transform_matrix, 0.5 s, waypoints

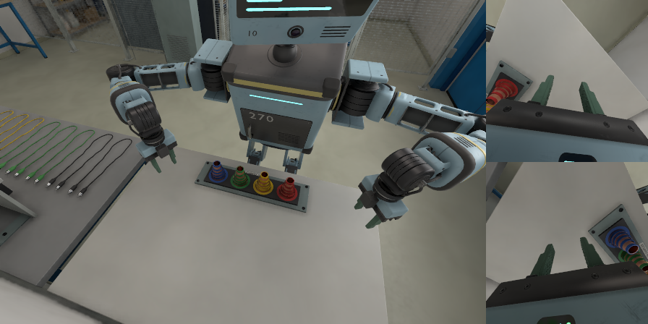R 369 -325 144, -1 1 -100, -87 49 2, 51. L 367 330 153, 1 -1 -100, 87 49 0, 51. Base. Camera 757 88 727, -62 -20 -75, -31 95 0
right matrix: -0.492 -0.870 -0.011 0.369 -0.870 0.492 0.014 -0.325 -0.007 0.016 -1.000 0.144; gripper: 0.051
left matrix: -0.490 0.872 0.009 0.367 0.872 0.490 -0.011 0.330 -0.014 0.002 -1.000 0.153; gripper: 0.051
base: 0.000 0.000 0.000

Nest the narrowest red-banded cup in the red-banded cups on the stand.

right matrix: -0.493 -0.870 -0.009 0.370 -0.870 0.493 0.010 -0.333 -0.004 0.013 -1.000 0.145
left matrix: -0.490 0.872 0.008 0.367 0.872 0.490 -0.011 0.330 -0.014 0.002 -1.000 0.153
